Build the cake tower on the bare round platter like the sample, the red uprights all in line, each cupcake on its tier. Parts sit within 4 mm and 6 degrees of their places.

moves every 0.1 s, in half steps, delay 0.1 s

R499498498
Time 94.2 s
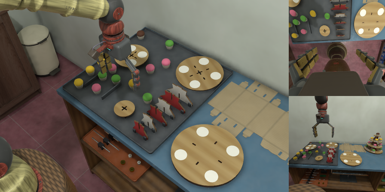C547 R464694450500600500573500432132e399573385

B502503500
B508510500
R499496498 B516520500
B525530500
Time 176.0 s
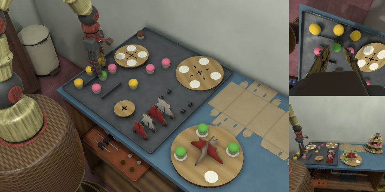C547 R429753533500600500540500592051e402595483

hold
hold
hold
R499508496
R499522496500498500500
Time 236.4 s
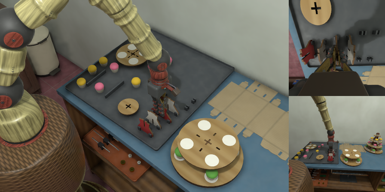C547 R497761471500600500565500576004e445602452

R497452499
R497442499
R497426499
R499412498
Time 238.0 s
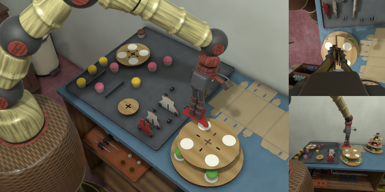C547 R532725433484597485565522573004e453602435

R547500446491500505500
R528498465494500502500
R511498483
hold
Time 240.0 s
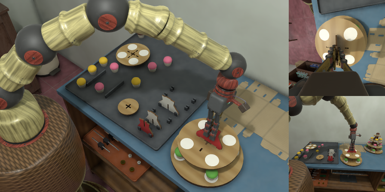C547 R540741425482596480565527571004e464616433

R493496498516500486500
R489498493521500480500
R488498489523500480500
R488500489521500482500
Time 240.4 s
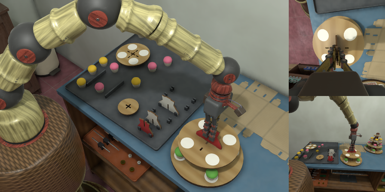C547 R539741424494600493567510574004e459609428

R491500492514500487500
R494500494508500491500
hold
hold
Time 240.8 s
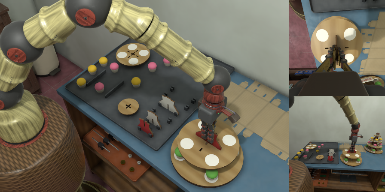C547 R538741423500600501567499574004e455606425

hold
R496498499500500500524
hold
hold
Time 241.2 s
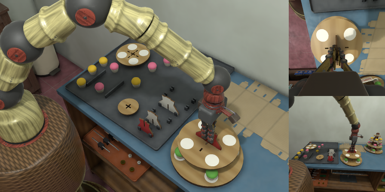C547 R538741423500600501567499574004e455606425

hold
R497498499
hold
hold
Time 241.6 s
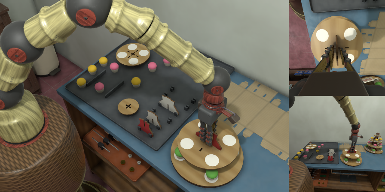C547 R538742423500600500567500574030e455606425

hold
hold
hold
hold
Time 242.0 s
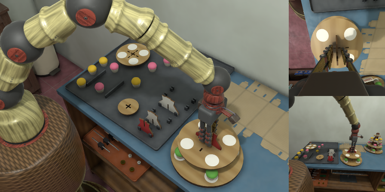C547 R538742423500600500567500574030e455606425

hold
R496496499
hold
hold
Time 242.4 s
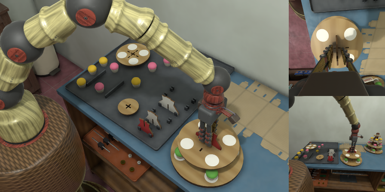C547 R538742423500600500567500574030e455606425

R496496501
hold
hold
hold
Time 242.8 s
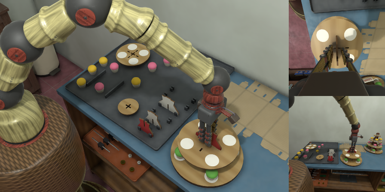C547 R538742423500600500567500574030e455606425

R497482499
R497466499
R498436501
R493418504
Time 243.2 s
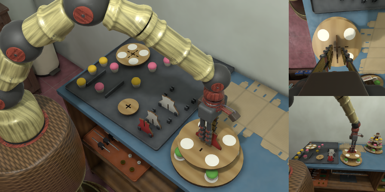C547 R538736423500600500567500574030e453603425

R483410525
R467426547500500500492
R453464573
R444504589
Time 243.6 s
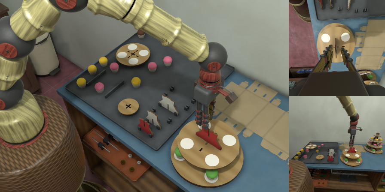C547 R533722431501600500567499574030e443594429

R439528595501498502500
R441528594
R440526592
R439528593
